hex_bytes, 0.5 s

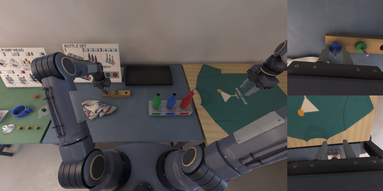R 528 461 357, 0 100 0, 0 0 -100, 42. L -287 677 513, -1 100 0, 100 1 1, 30. Base. Head 0 55. Camera 733, 0 82 57, 100 0 0

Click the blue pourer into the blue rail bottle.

8008008008008008009F372DAB0392800800800FFF800800800800800
